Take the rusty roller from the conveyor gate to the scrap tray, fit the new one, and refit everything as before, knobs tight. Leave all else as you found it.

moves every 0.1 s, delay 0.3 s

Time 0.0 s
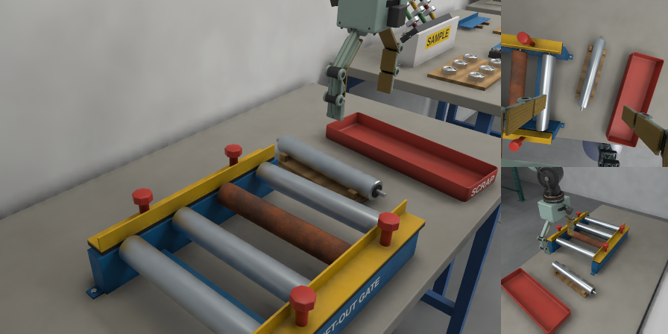C531 R557598479500600500568500573176e637429455

hold
B500505500
B500516500
B500531500
B500544500
B500552500
B500554500
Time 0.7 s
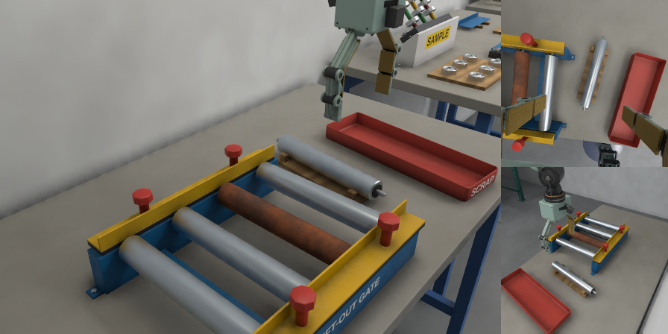C531 R555598476499600500568501573176e635429453

B500549499
B499539499
B499525500
B500510500
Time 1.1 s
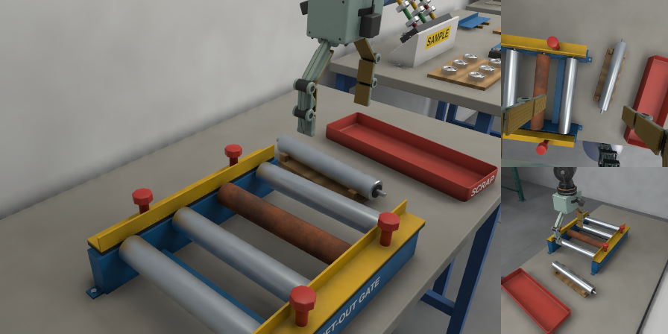C531 R540598460500600500568500573176e621429438

hold
hold
hold
hold
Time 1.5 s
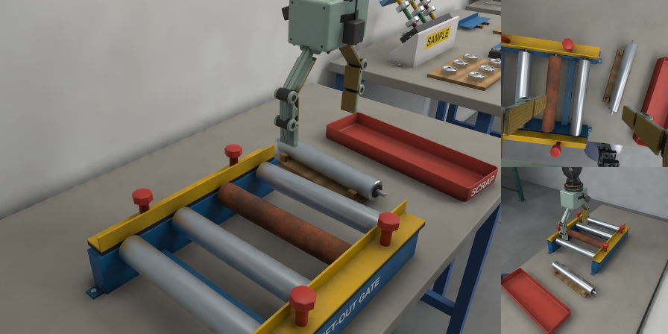C531 R534598454500600501569499573176e613429429

hold
R506500488500500500484
R513500473500500500460
R521499457500499500460
R526500448500499500460
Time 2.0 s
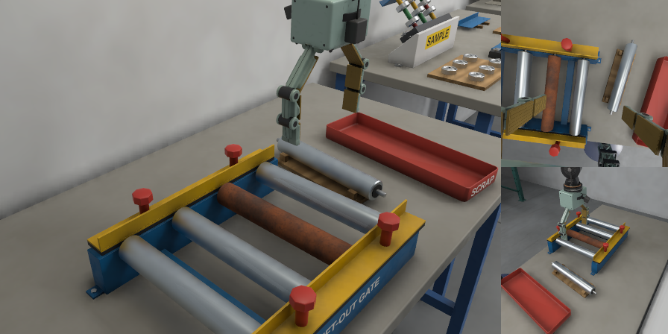C531 R534598454500600500569500573176e613429430

R529499443500499500460
R530499441499499499460
R529499442499498499460
R527500446498498499460
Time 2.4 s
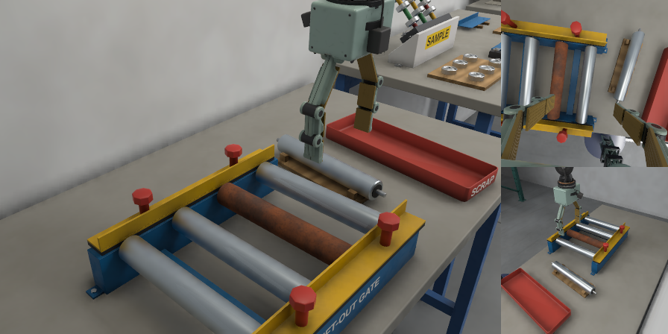C531 R542598438499600501568500573138e618424421

R522500457498499499466
R515500471
R508500485
hold
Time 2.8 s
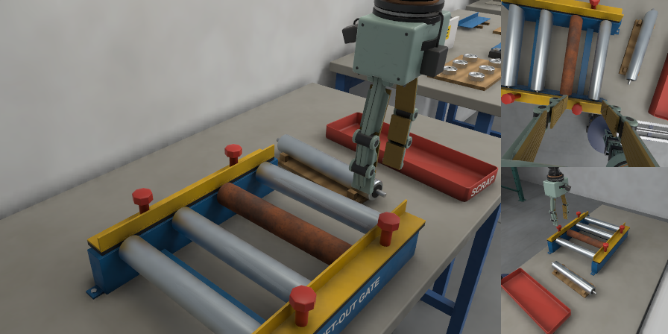C531 R554598414499600502567500575080e625418407

hold
hold
R497509501499500499495
R495520503500500499494
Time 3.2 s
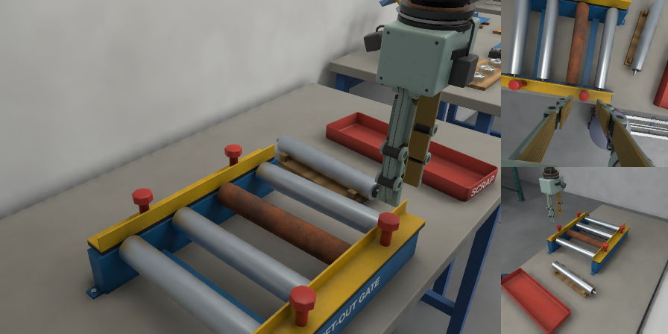C531 R558598406499600501566500575060e627417403

R495532503
R498535502
R499531501
R500522500
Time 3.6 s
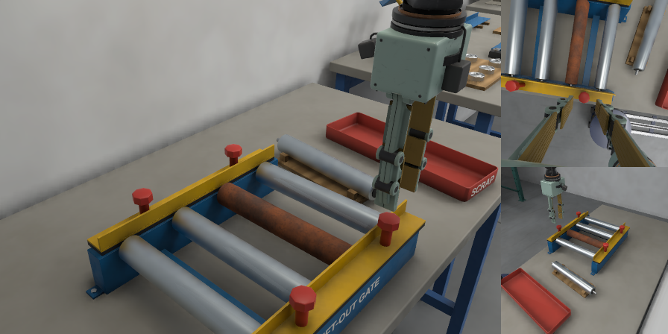C531 R557602407500600500566500575054e623420404

R501510499500501501500
R500503500
hold
R500499500500500500460
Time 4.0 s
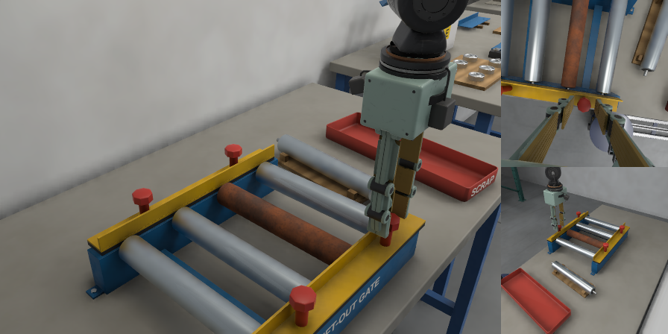C531 R556614407501600500566499575054e613427405

R500500500500500500460
R500500500500500500460
R500500500500499500460
R500500500500499500464
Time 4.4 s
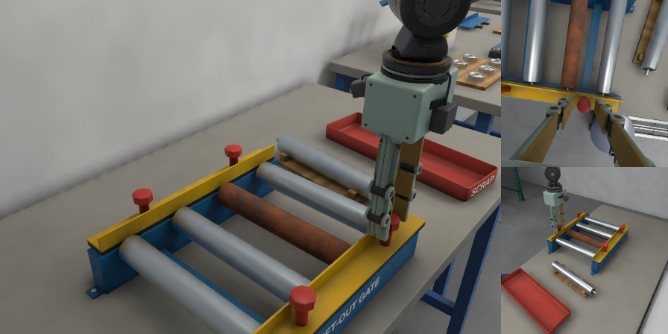C531 R556615407500600500567500574054e612427405

R500499500500500500500
hold
hold
hold
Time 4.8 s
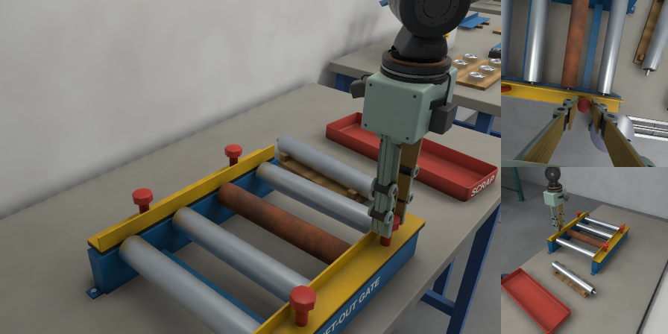C531 R556615407500600500567500575034e612427405

hold
R501499501
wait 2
R501499501500483500500
R501499501500466500500
R501499501500458500500
R501499501500458500500
R501499501500458500500
R501499501500458500500
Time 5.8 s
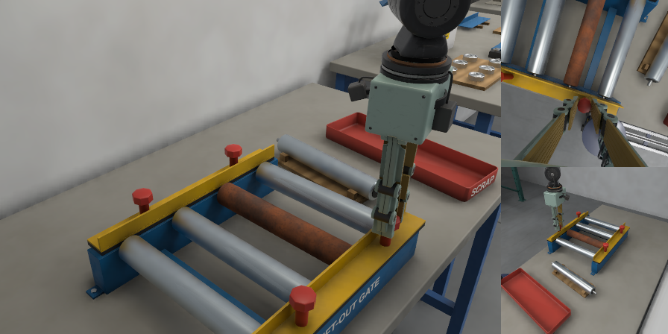C531 R556615407500600500548500588034e612427405

R501499501500457500500
R501499501500457500500
R501499502500458500500
R501499502500458500500
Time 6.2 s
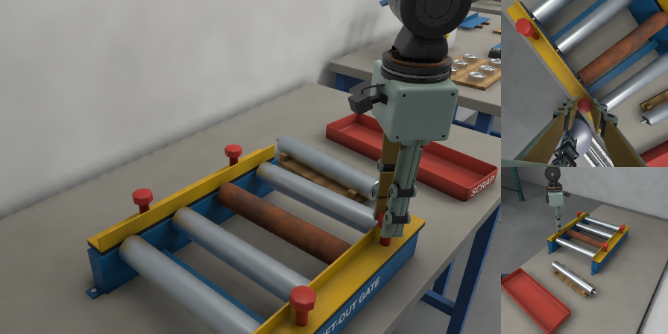C531 R556615407500600500488500599034e612427404

R501499502500458500500
R501499502500457499500
R501499502500457499500
R501499502500458499500
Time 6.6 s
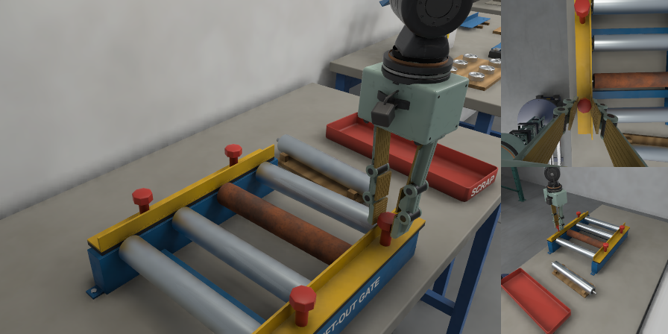C531 R556615407500600500433500574034e612427405

R500499502500458499500
R500499502501458499500
R500499502501458500500
R500500502501458500500
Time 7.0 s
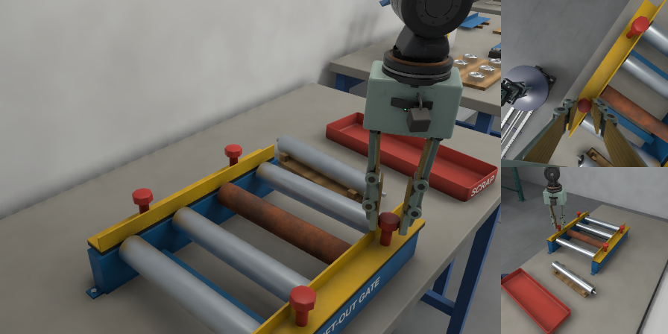C531 R557615407500600499402500521034e613427405

R500500503500457500500
R500500502500458500500
R499500502501458500500
R499500502501458501500
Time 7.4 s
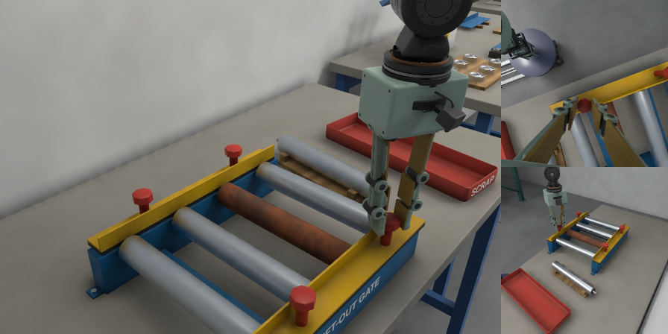C531 R557615407500600499408500461034e612427405

R499500502501459500520
R499500502501471500500
R499500502500487501500
hold
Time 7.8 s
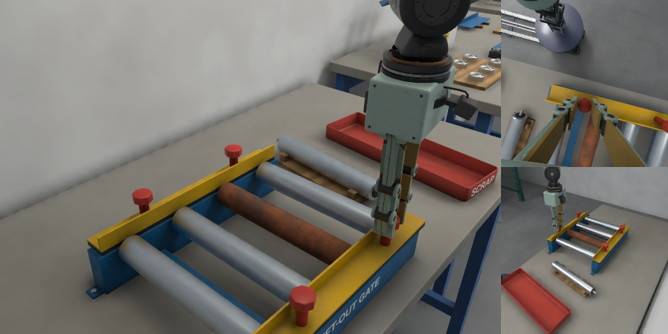C531 R557615407500600499447500415034e612427405

hold
R500500500501500500500
hold
hold
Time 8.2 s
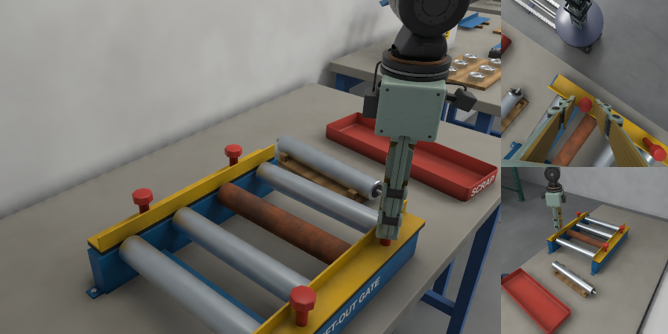C531 R557615408500600499471499404054e612427405

hold
hold
hold
hold
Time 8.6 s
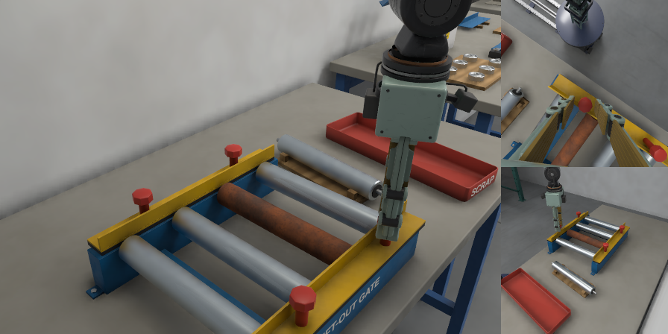C531 R557615407500600500471500404054e612427405

R500501499
hold
R500500500
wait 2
R500494500500507500500
R500486500500516500500
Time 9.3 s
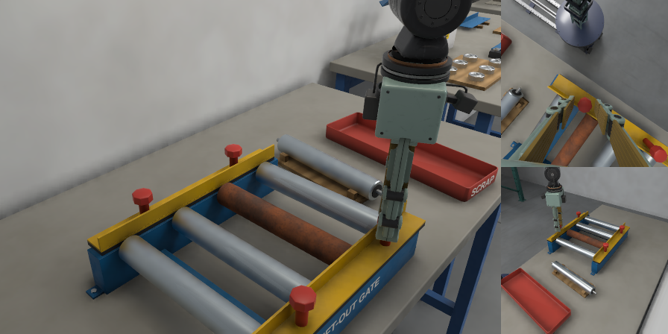C531 R557615407500600500471500404054e612427405

R500475499500527500500
R498470498500535500500
R495473494500539499500
R490480489500539499500
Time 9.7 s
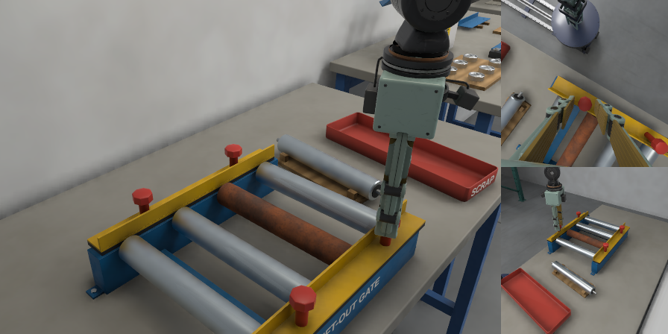C531 R557612407500600500461500408054e615425405

R484489484500538499500
R481495479500537500500
R478500477500536500500
R477501475500536500500
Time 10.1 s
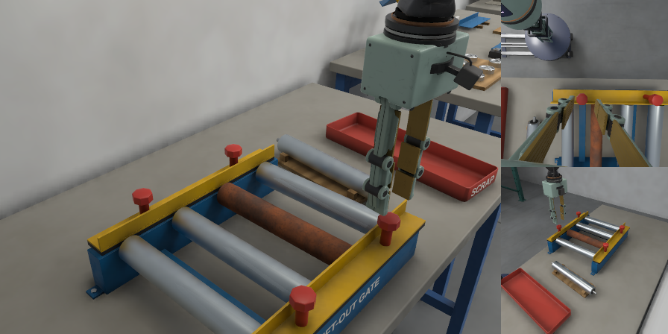C531 R554601405500600500419500442054e622420403

R478500476499536500500
R477500475499537501500
R477500475500538501500
R477500474500537501500
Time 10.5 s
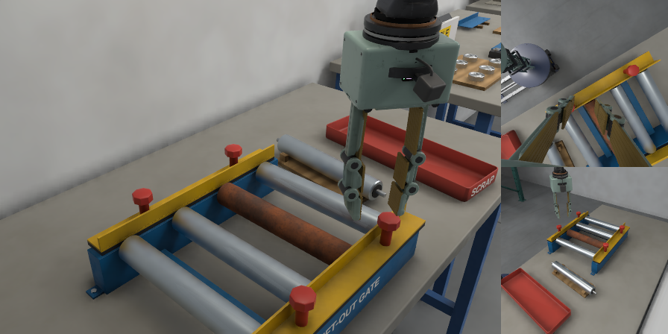C531 R546600396501600501400501492054e618423397

R477501475499537501500
R477500475499538501500
R477500475499538501500
R476501475500538501500
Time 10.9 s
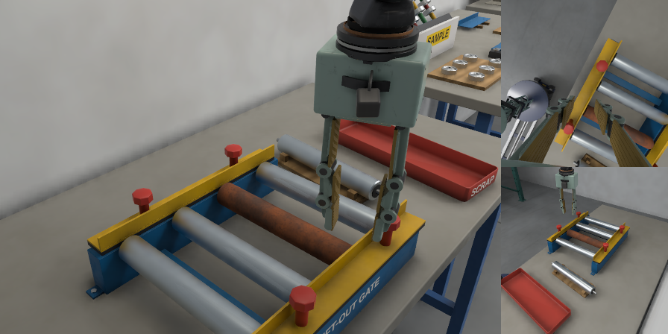C531 R536600385501600501411501546054e612427391

R477501475500538501500
R479504476500538502500
R483510481499538502500
R488517487499539501500
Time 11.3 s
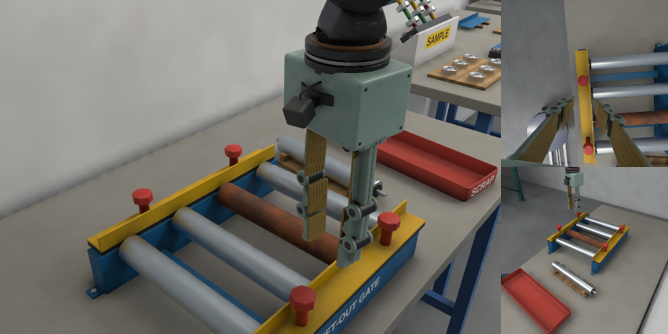C531 R526600374501600501449500586054e607432386

R493526493499540501500
R498530497499537501500
R501526500500529501500
R500517501500519501460
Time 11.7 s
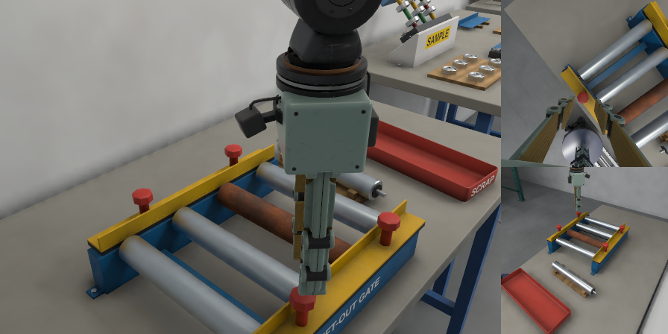C531 R518604366501600501504499600054e601437381

R500508499500509501460
R500502500499503501460
R500499500499500501460
R500499501500499500465
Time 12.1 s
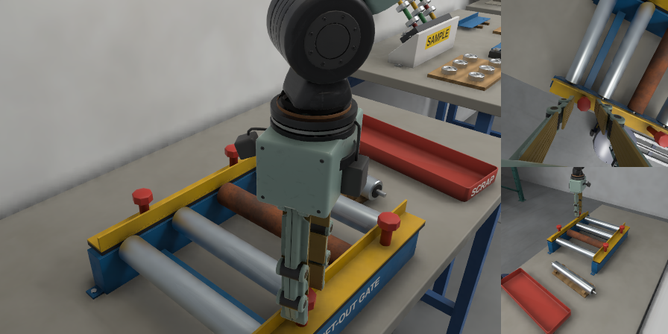C531 R518615365501600500546499589054e595443380

hold
hold
hold
R500499500500483500500
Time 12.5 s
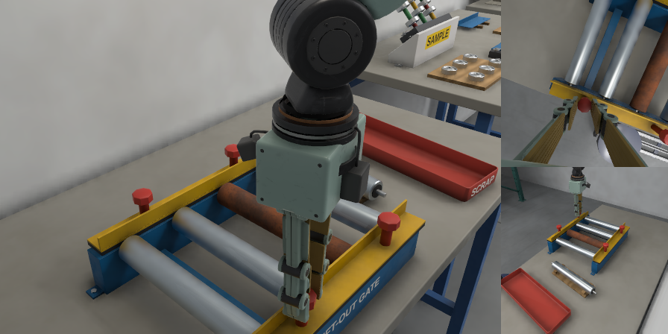C531 R518615365500600500549500587034e595443380

R500499500500466500500
R500499500500458500500
R500499501500458500500
R500499500500458500500
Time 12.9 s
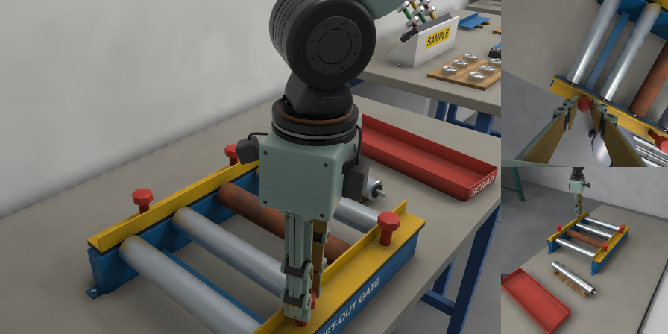C531 R518615365501600500534500594034e595443380

R500499500500458500500
R500499500499458500500
R500499500499459500500
R500499500499459500500
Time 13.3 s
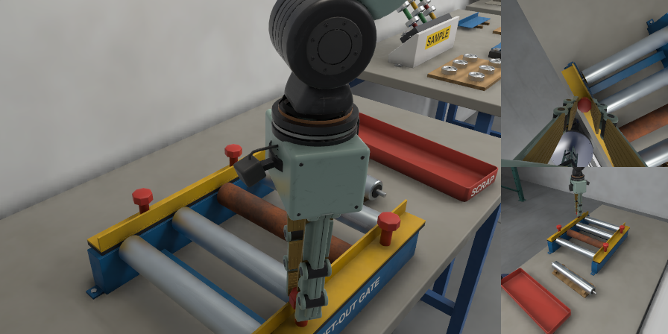C531 R518615365501600500472500596034e595443379

R500499500499459500500
R500499500499458500500
R500499500499458500500
R500499500500458500500
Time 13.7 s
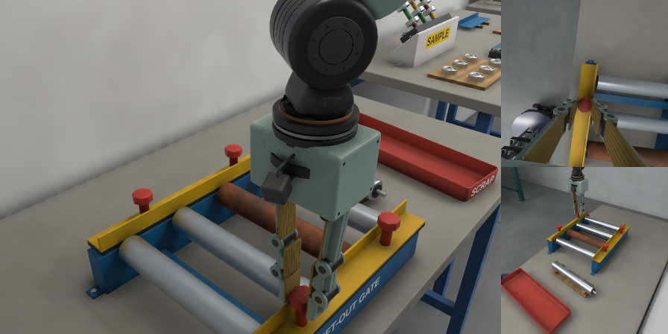C531 R518615365500600500422500563034e595443379

R500500500500458500500
R501500500500459500500
R501500500500459500500
R501500500500458500500
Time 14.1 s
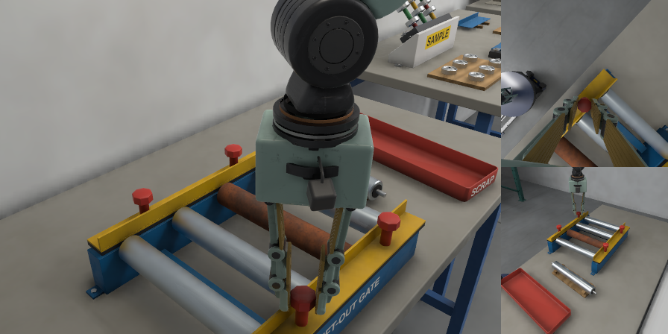C531 R518615365500600500400500506034e595443380

R501500500500458500500
R501500500500458500500
R501500500500459500500
R501500500500459500500
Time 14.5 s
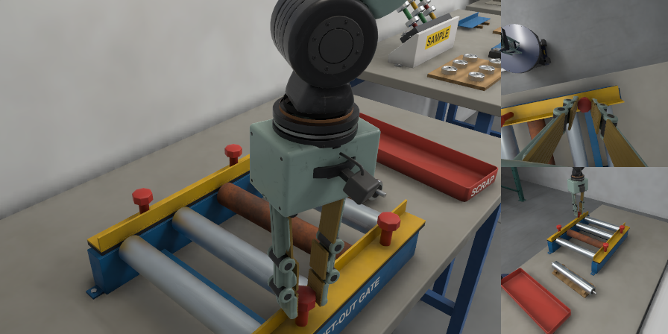C531 R518615365500600500415500447034e595443380

R501500500500459500500
R501500500500459500520
R501500500500472500500
R501500500500488500500
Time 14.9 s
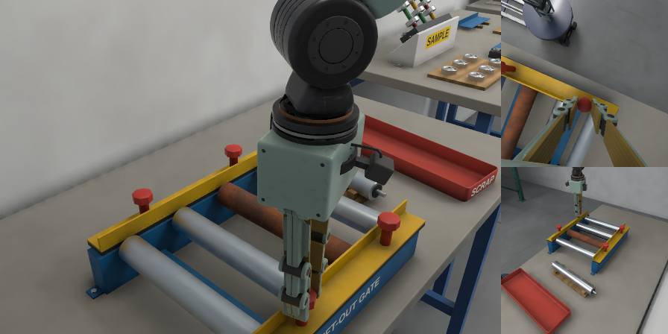C531 R518615365500600500461500408034e595443380

hold
hold
hold
hold
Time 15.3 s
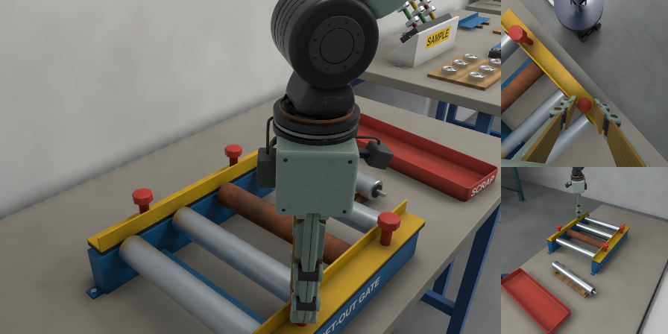C531 R518615365500600500494500400051e595443380

hold
R500495500500509500500
R500488500500519500500
R500481500500529500500
R499479501500536499500
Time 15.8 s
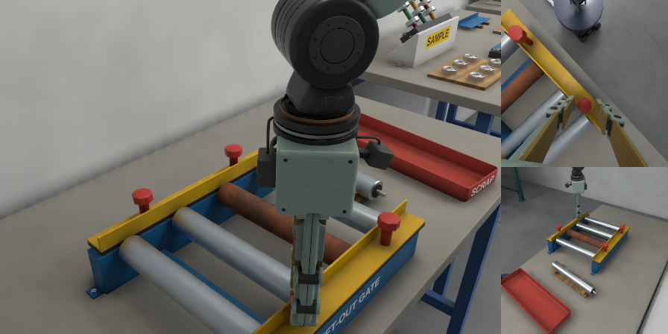C531 R518615365500600500492500400054e595443380

R495482505500540499500
R489488510500541500500
R485495514500542500500
R482499517500542500500
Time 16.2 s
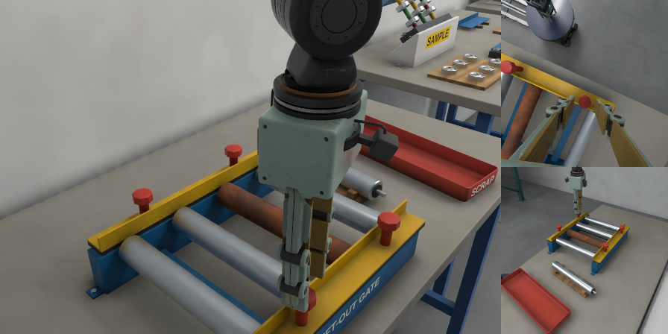C531 R518607366500600500449500414054e599439380

R481500518500542500500
R481501517500541500500
R481500517501541500500
R481501518501541500500
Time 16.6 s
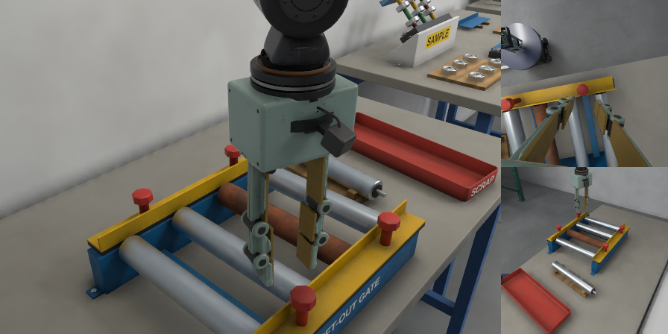C531 R511605372500600500408500460054e597440384

R481500518501541501500
R481500518501542501500
R481501517500541501500
R481501517500542501500
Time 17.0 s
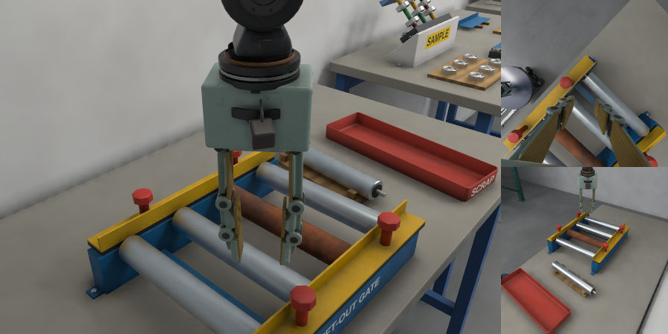C531 R503605379501600500402501520054e593444388

R481500518501542501500
R481500518501541500500
R481501517501541500500
R481500518501541501500
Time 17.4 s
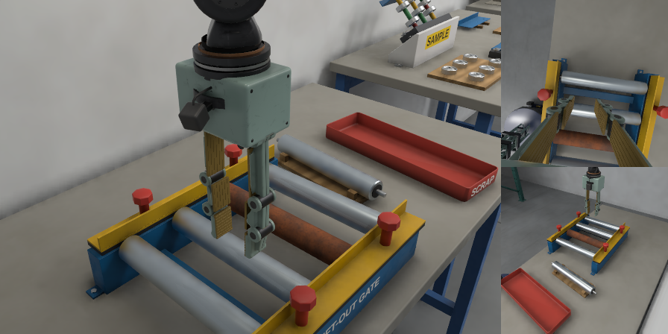C531 R495605387501600499432501573054e588448392

R481499518501542501500
R481501518500542501500
R481501517500541501500
R481500517501541501500
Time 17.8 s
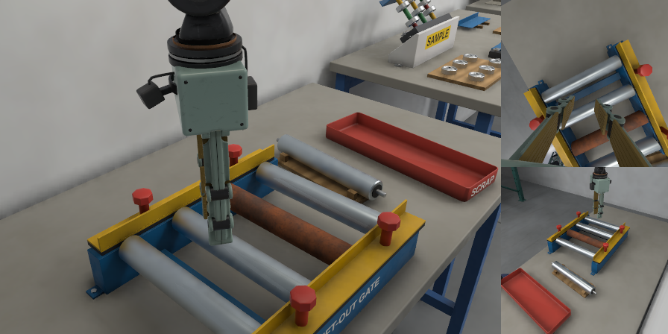C531 R487605394501600500487500599054e584453397

R481500518501541501500
R481501517501541501500
R481500518501542501500
R481501517500542501500
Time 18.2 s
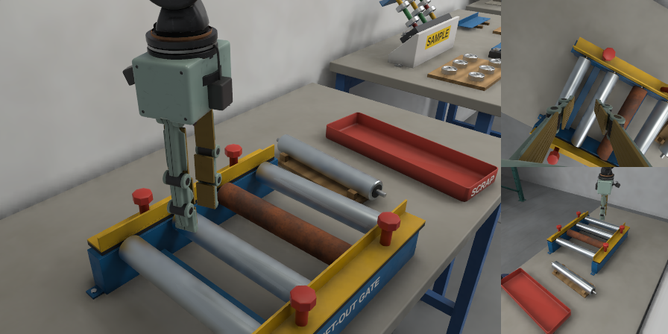C531 R479605402501600500546500589054e580459401

R481501518500542501500
R481500517501541501500
R480501517501541501500
R481500518501542501500
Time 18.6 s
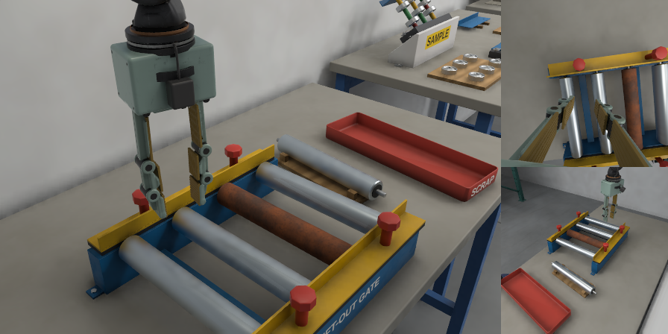C531 R471605409501600499589500545054e575465405

R481500519500542501500
R481500517500541501500
R481501517501541501500
R482502516501541501500
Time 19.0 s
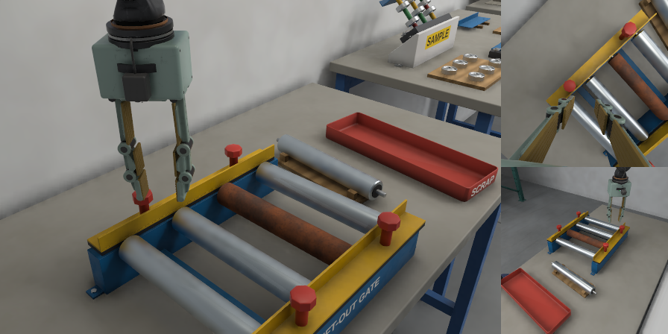C531 R463605417501600500599499485054e570472409

R485506514501541501500
R489512511500541501500
R494517505500541501500
R497521502501538501500
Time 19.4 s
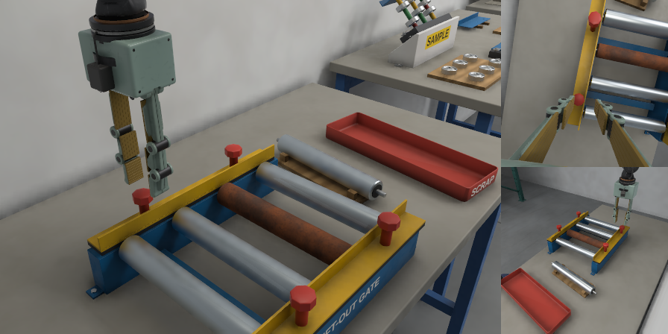C531 R455605424501600500572499431054e566481413

R499518500501529501500
R500513499501520501460
R501506500500510500460
R500501499500503500460
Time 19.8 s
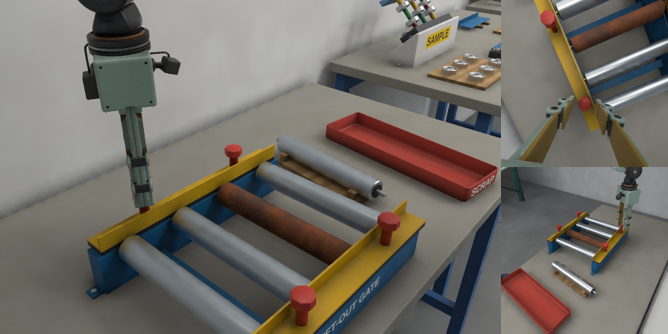C531 R453613426501600500523500403054e563487415

R500500500500500500460
R500499500500500501490
R500499500500500501490
R500499500500500500490
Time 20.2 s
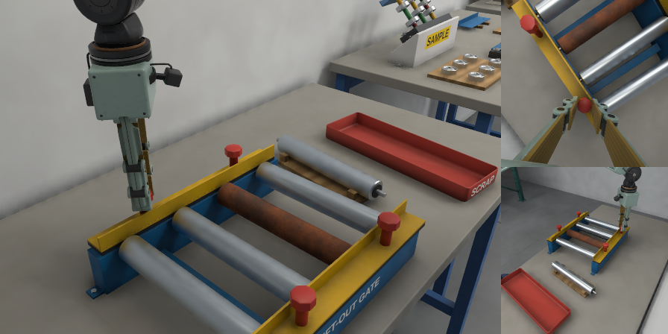C531 R453615426501600500509500400034e562489415

hold
hold
hold
hold
hold
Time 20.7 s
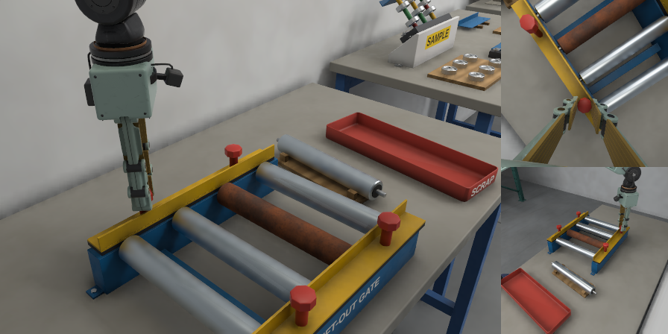C531 R453615426500600500509500400034e562488415

hold
hold
R500498500
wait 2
R500498500500483500500
R500498500500465500500
R500498500500458500500
R500498500500458500500
R500498500500458500500
R500498500500458500500
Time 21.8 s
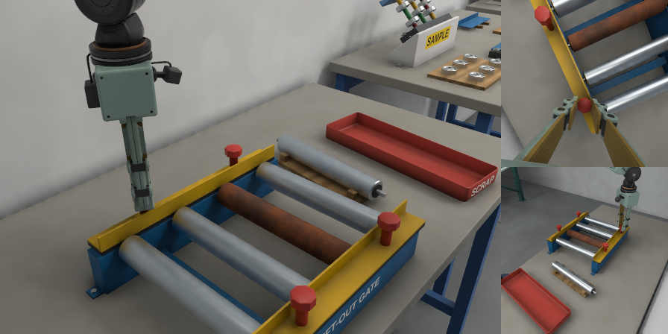C531 R453615426500600500533500406034e562488415

R500498500500458500500
R500498500500458500500
R500498500499458500500
R501499500499458500500
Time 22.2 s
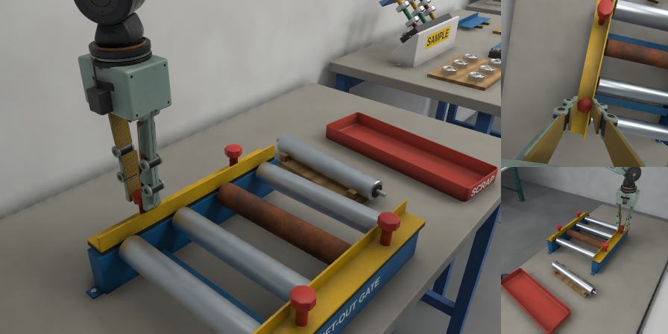C531 R453615426500600500582500443034e562488415

R501499500500458500500
R501499500500458500500
R501499500500458500500
R501499500500458500500
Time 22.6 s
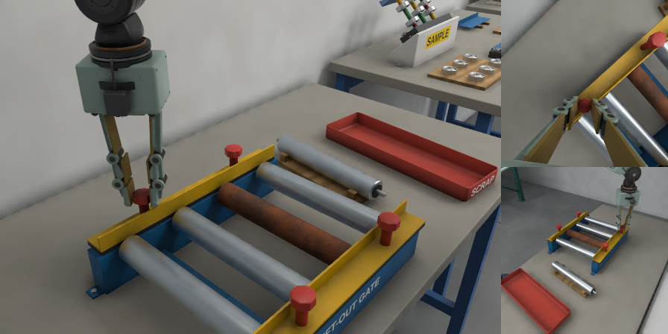C531 R453615426500600500600500502034e562488415

R501499500500458500500
R501499500500459500500
R501499500500458500500
R501499500500458500500
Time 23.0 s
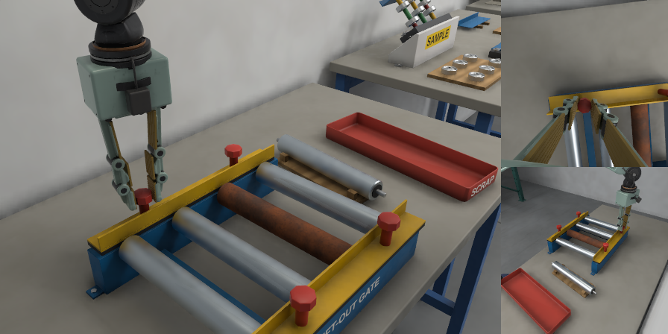C531 R452615426500600500580500560034e562488415

R501499500500458500500
R502499500500458500500
R502499500500458500500
R502499500500458500500
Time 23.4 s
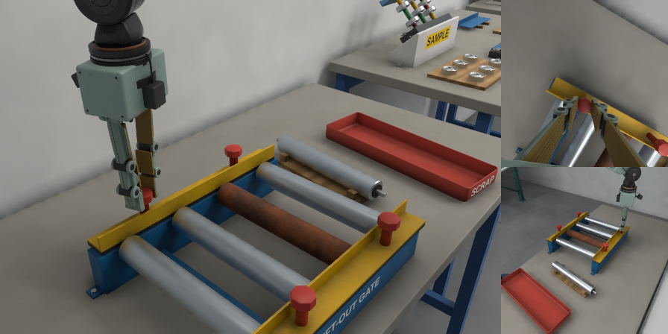C531 R452615426500600500530500595034e562488415

R501499501500458499500
R501499501500458499500
R501499501500458499500
R501499501500458500500
